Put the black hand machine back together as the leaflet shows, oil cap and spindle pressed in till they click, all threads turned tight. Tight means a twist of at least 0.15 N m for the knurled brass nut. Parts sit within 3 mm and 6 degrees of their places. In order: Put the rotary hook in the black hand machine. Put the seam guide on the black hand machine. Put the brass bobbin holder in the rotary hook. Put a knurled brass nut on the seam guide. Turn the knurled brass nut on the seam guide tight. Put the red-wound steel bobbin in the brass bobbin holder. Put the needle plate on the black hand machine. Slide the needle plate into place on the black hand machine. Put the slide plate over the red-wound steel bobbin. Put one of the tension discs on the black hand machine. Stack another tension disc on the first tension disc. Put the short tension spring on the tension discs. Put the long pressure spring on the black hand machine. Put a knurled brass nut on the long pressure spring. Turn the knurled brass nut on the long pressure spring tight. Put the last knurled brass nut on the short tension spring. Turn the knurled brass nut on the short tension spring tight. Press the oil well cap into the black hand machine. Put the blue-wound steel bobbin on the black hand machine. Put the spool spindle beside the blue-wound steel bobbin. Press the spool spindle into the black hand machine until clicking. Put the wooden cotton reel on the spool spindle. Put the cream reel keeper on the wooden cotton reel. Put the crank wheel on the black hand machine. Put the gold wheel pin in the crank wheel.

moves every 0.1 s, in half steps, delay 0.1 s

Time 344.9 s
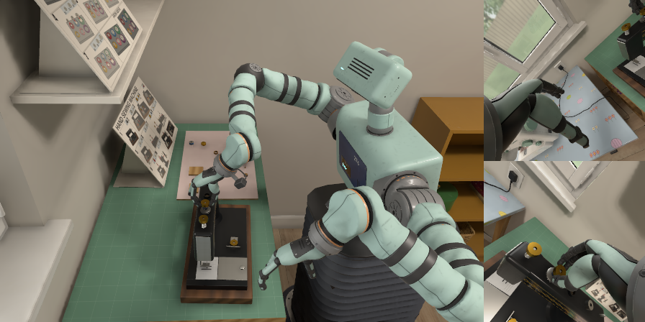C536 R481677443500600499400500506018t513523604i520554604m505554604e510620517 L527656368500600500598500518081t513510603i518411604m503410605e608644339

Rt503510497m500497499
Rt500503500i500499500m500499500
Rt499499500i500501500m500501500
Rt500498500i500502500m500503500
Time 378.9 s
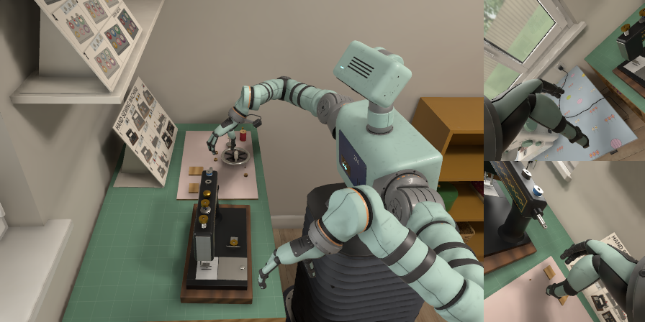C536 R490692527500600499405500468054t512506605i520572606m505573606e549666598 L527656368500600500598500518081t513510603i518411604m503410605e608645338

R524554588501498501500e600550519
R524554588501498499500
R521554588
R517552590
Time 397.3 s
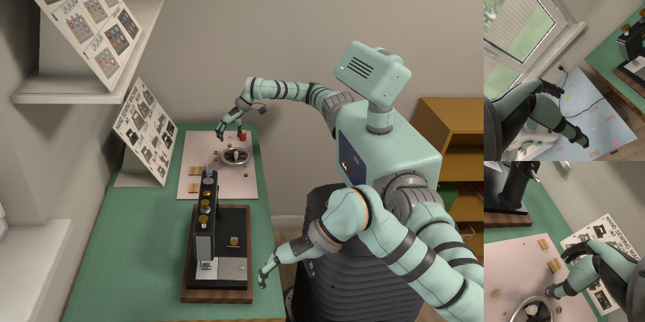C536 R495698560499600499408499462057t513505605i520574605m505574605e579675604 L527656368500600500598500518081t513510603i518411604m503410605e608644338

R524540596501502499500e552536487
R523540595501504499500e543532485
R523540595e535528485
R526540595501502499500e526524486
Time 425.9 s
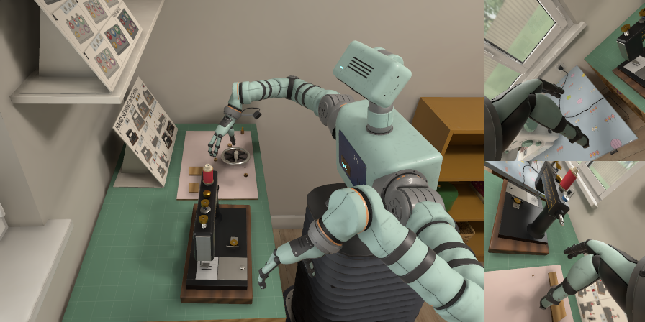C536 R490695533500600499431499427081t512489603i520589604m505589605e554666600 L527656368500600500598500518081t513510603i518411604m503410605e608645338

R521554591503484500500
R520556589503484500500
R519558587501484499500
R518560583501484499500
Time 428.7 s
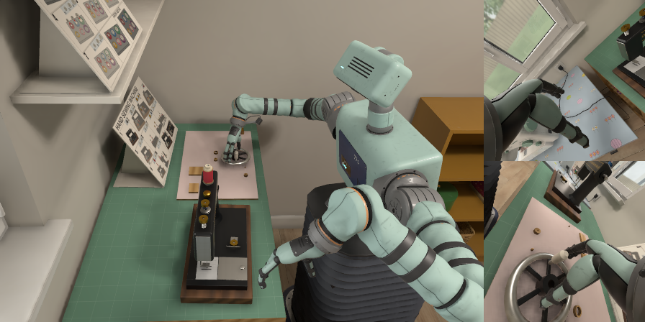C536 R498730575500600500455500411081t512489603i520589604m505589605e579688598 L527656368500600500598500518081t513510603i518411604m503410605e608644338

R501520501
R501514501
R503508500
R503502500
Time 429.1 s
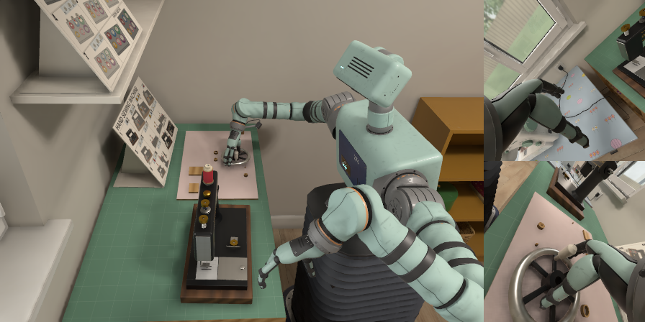C536 R498735575500600500455500411081t512489603i520589604m505589605e579690597 L527656368500600500598500518081t513510603i518411604m503410605e608644338

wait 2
Rt500509501i500495501m500495500
hold
Rt500508501i500495501
Rt500506500i500500501m500495500
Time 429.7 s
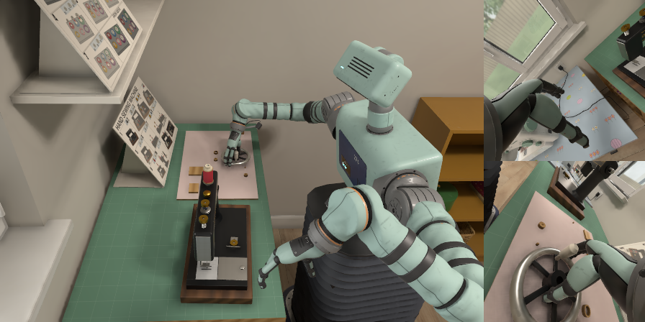C536 R498735575500600500455500411076t512497604i520585605m505585605e579691597 L527656368500600500598500518081t513510603i518411604m503410605e608644338

Rt500501500
Rm500495500
Rt501512501i499492501
Rt501526500i499486502m500490500
Rt502536497i499482502m500484499
hold
Rt503535496i499483502m500483499
Ri499482502
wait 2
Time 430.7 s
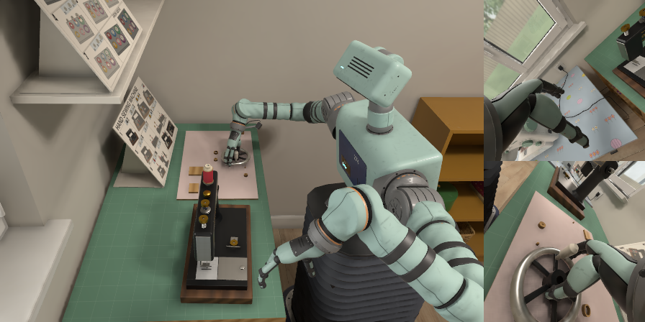C536 R498735575500600500455500411070t512500604i520584605m505582605e579691597 L527656368500600500598500518081t513510603i518411604m503410605e608644338

R501488499500498500500
R503480497500496503500
R501474496499492510500
R502474494500486516500
R502470489500480518500
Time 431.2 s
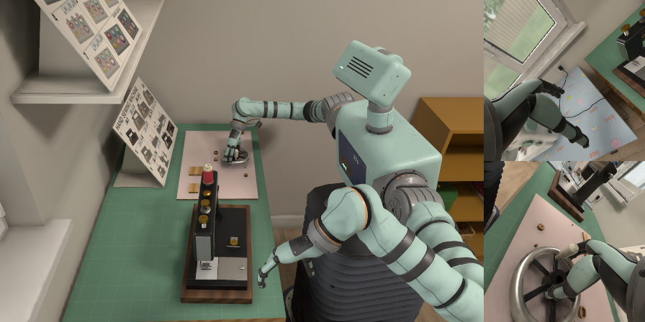C536 R498733575496600500458498409070t513500604i521584605m505582605e579690597 L527656368500600500598500518081t513510603i518411604m503410605e608644338

R502470483500476524500
R500474479499474526500
R499478477499474526500
R499478477500474527500
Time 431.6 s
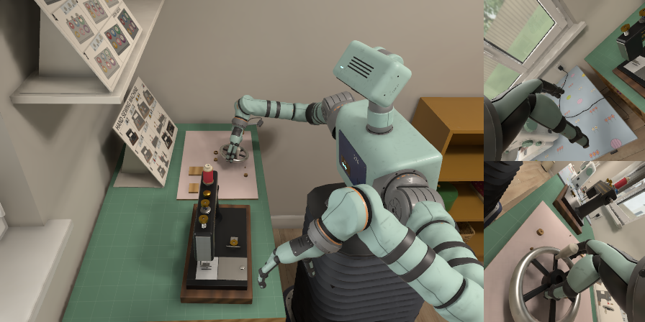C536 R497728571480598497475492404070t514500604i521584605m505582605e581693596 L527656368500600500598500518081t513510603i518411604m503410605e608644338

R500480476500474527500e500526482
R500480476499474526500t500534496
R500480476499474526500
R500482476499474526500
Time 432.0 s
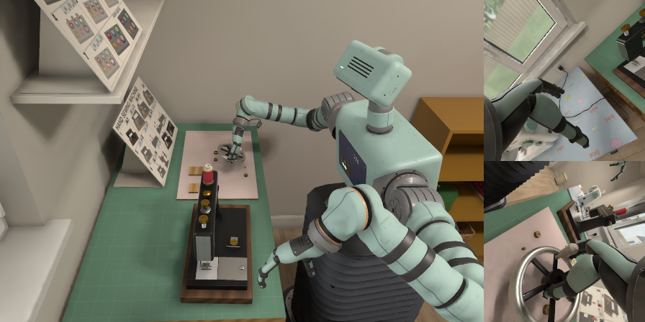C536 R496724566462592490497488401070t514500604i521584605m505582605e582698592 L527656368500600500598500518081t513510603i518411604m503410605e608644338

R500484476500474527500
R498482475500474527500
R498482475499474526500t498534496
R499484477500476524500
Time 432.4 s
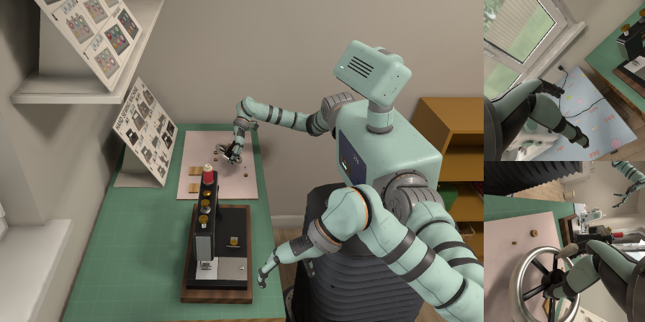C536 R495722560447582481519489402070t514500604i521584605m505582605e581702589 L527656368500600500598500518081t513510603i518411604m503410605e608644338

R499484477500474527500
R497484476500474527500
R497482476499474526500
R497482476499474526500
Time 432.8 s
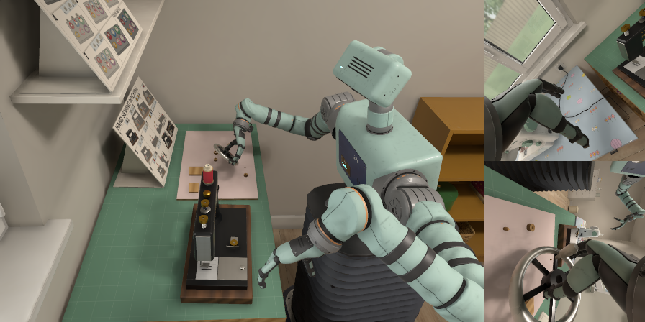C536 R493719555436571469539495408070t514500604i521584605m505582605e580705586 L527656368500600500598500518081t513510603i518411604m503410605e608644338

R499484477500474527500
R499484477500474527500
R496482478499474526500
R496482478499476526500
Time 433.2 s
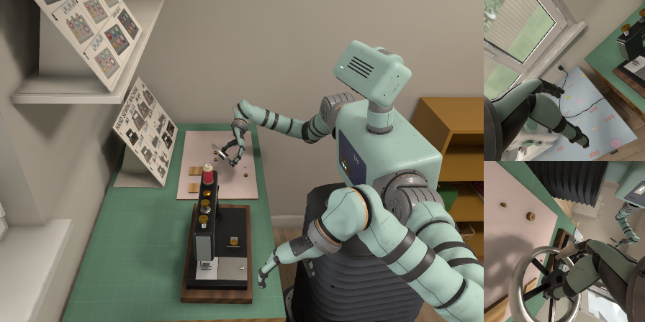C536 R492716549431557455557504418070t514500604i521584605m505582605e576707584 L527656368500600500598500518081t513510603i518411604m503410605e608644338

R496482478500476527500
R497484479500474527500
R496482478500474527500
R496482478500474527500t497534496m501483499e472506486
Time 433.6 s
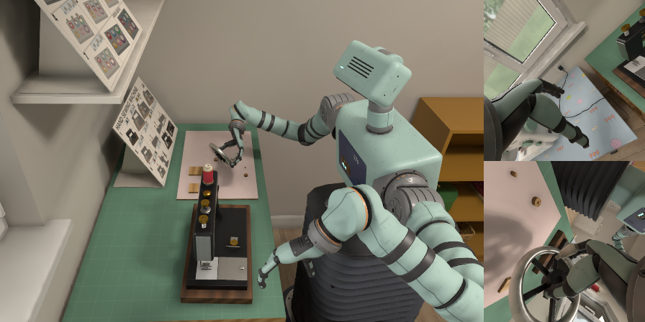C536 R490713544431543441570516430070t514500604i521584605m505582605e572708582 L527656368500600500598500518081t513510603i518411604m503410605e608644338

R494482479500474527500
R494482479499474526500
R494482479499474526500
R496480478500474527500
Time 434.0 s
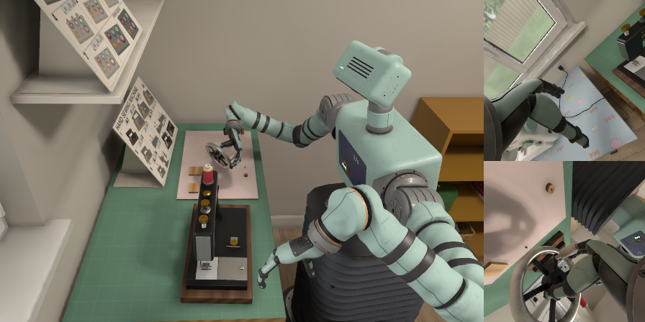C536 R489709539437530428578531445070t513500604i521584605m506583605e566708579 L527656368500600500598500518081t513510603i518411604m503410605e608644338

R494480479500474527500
R493482478499474526500
R493480478499474526500
R493480478500476527500
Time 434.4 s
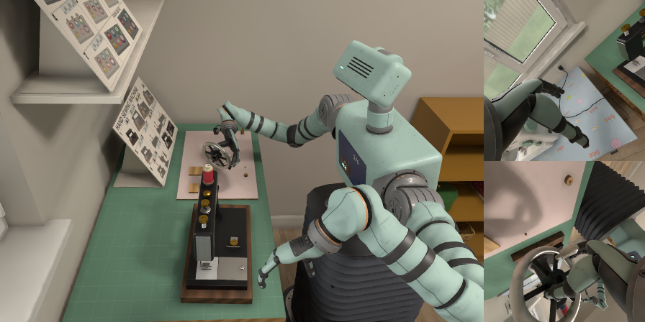C536 R487706533449518416580546461070t513501604i521584605m506583605e560708578 L527656368500600500598500518081t513510603i518411604m503410605e608644338

R494480479500476527500
R494480479500474527500
R494480476500474527500
R493482475499474526500
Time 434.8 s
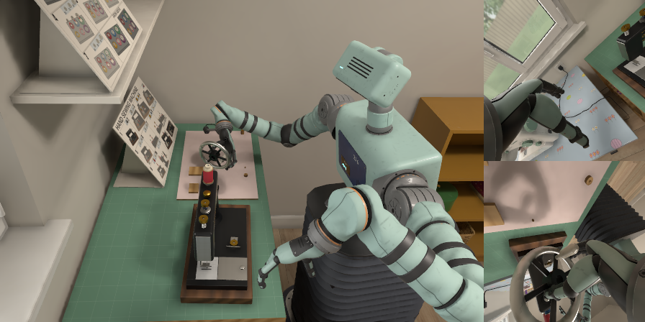C536 R486702528463509407575562476070t512501604i521584605m506583605e553706576 L527656368500600500598500518081t513510603i518411604m503410605e608644338

R493482475499474526500
R493482478499476526500
R496484478499476526500
R497486479499478523500t500533496
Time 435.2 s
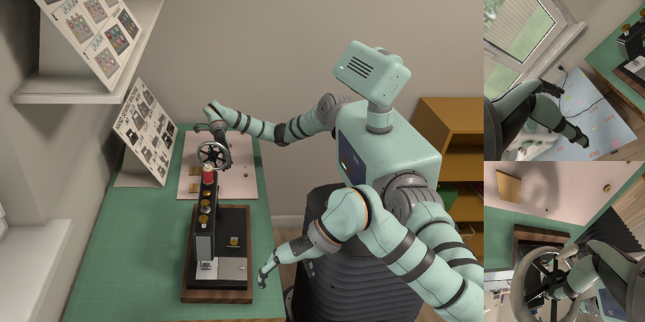C536 R484699523481503402565575490070t512501604i521584605m506583605e546704573 L527656368500600500598500518081t513510603i518411604m503410605e608644338

R499488480498482520500
R498490485500486516500
R499492486501490511500
R502494491501492508500t501533497i497481502m500481499
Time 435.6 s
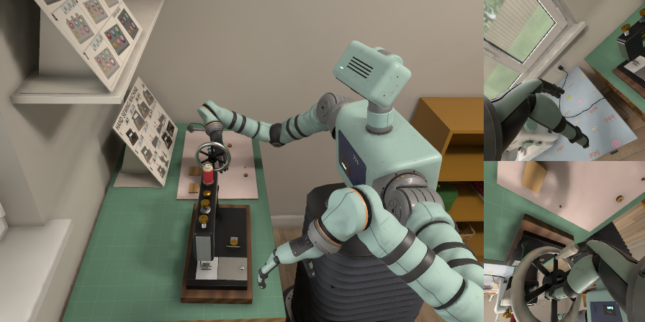C536 R484698518496500400554584498070t512501604i521584605m506583605e542702571 L527656368500600500598500518081t513510603i518411604m503410605e608645338

R501494496499494507500
hold
R503496500
hold
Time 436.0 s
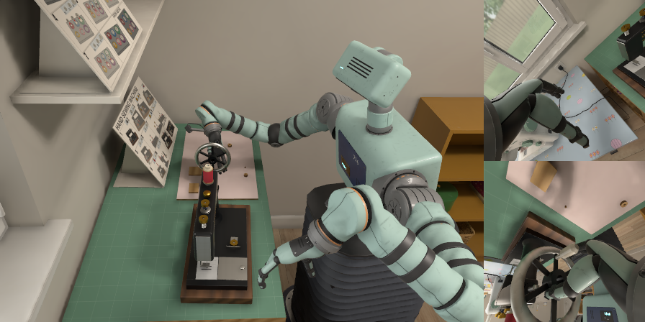C536 R484697517500500400550587500070t512501605i521584605m505583605e540702570 L527656368500600500598500518081t513510603i518411604m503410605e608645338

hold
Rt502533496
hold
hold
R502494489
